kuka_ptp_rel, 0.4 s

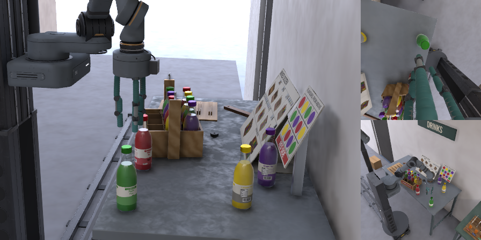R joints -5 65 34 97 -15 58 -42, 405 -323 225, -1 2 -100, -56 -83 -1, 50. Torso joints 821. Base. Camera 660 -1590 660, -9 95 -31, 99 11 3

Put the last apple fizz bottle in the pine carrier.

PTP_REL {A1 7.54, A2 -4.98, A3 5.71, A4 -8.39, A5 -1.01, A6 3.21, A7 -3.52}
